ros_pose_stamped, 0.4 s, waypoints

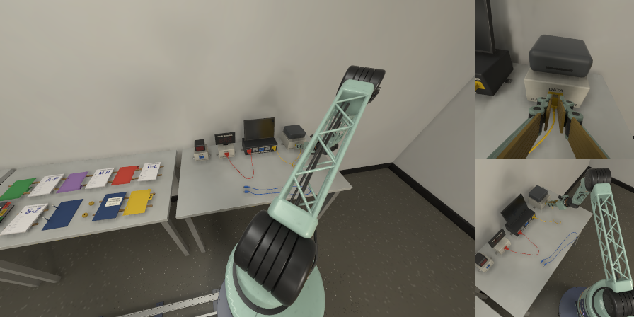R 215 -1008 66, 57 -54 -62, -69 -73 0, 14. Base. Camera 28 143 911, 42 -59 -69, -81 -59 0
pose: {position: {x: 0.2147, y: -1.0082, z: 0.0657}, orientation: {x: 0.835, y: -0.333, z: 0.406, w: 0.162}}
gripper: {position: 0.0136}
base: {forward: 0.0000, left: 0.0000, turn_left: 0.000}

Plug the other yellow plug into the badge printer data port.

pose: {position: {x: 0.2190, y: -1.0125, z: 0.0657}, orientation: {x: 0.835, y: -0.332, z: 0.408, w: 0.163}}
gripper: {position: 0.0048}
